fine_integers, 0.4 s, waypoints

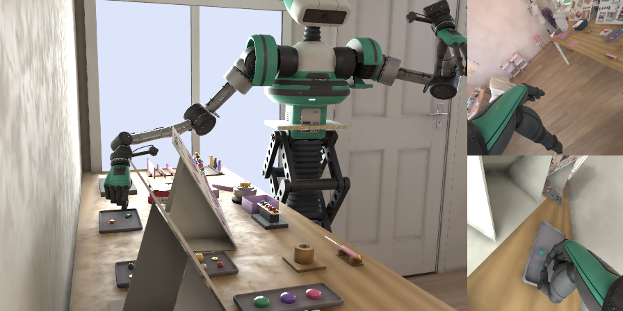R 270 -692 16, 0 0 -100, 100 -8 0, 2, tips 18 34 106, 18 57 108, 6 44 64, -10 42 57, -21 41 52. L 434 275 439, 0 0 -100, -100 0 0, 96, tips 15 12 123, 21 -106 124, 4 -106 125, -13 -107 122, -28 -104 102. Base. Camera 1620 -643 391, -97 21 -15, 21 98 1
27025,-69211,1571,-23044,-21352,87,192,1762,3374,10641,1840,5705,10812,646,4428,6435,-1020,4157,5740,-2143,4133,5188,43420,27462,43879,22201,-22227,-28,9600,1501,1199,12308,2112,-10566,12423,398,-10620,12530,-1256,-10690,12154,-2816,-10437,10222,0,0,0

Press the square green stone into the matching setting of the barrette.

29012,-68494,17129,-20344,-23952,24,0,1754,3666,10473,1911,5234,10576,646,4444,6434,-1046,4180,5724,-2070,4063,5235,43404,27472,43888,22200,-22227,-23,9600,1501,1199,12308,2112,-10567,12423,398,-10620,12530,-1256,-10690,12154,-2816,-10437,10222,-4,-9,3
